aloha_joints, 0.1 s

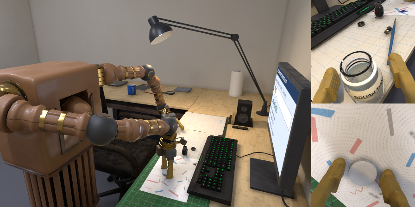R joints 79 -18 75 52 88 75 -148, 447 151 781, -1 0 -100, 63 -77 -1, 53. L joints 93 63 -8 66 69 -86 22, 365 535 790, 67 -67 -32, -71 -71 0, 74. Torso joints 371. Camera 695 -581 1350, -36 87 -33, 93 38 0
[1.619, 1.100, -0.141, 1.156, 1.201, -1.496, 0.376, 0.74, 1.382, -0.317, 1.313, 0.901, 1.542, 1.302, -2.584, 0.53, 0.371]

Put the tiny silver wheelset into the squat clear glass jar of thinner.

[1.931, 1.061, -0.407, 1.316, 1.153, -1.372, 0.374, 0.74, 1.418, -0.292, 1.329, 0.963, 1.553, 1.322, -2.553, 0.53, 0.371]
